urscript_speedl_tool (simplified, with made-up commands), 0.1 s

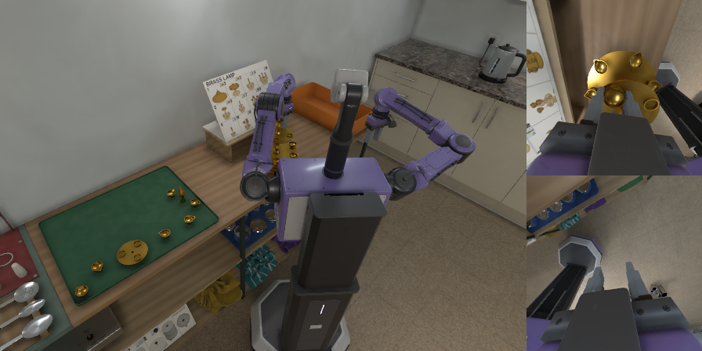R 528 803 1169, 0 100 0, 88 0 48, 42. L 120 818 1298, -1 100 0, 62 0 -78, 36. Base. Camera 1832, 3 67 74, 100 -4 0

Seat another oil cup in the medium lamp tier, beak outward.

right: speedl(in_tool([0.000, 0.000, 0.000, 0.00, 0.00, 0.00]), a=5)
right: rq_move(141)
left: speedl(in_tool([0.001, 0.000, -0.004, 0.00, 0.00, 0.04]), a=5)
left: rq_move(118)
set_base([0.000, 0.000, 0.00])
